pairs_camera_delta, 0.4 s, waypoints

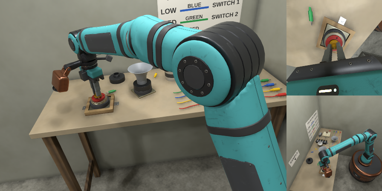R -198 -14 867, 11 83 54, 65 36 -68, 16. Camera 514, -11 -83 -55

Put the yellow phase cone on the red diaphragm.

position x=+3 y=+7 z=+5 rotation rx=+0.1 ry=+0.5 rz=+0.2 grip=-16
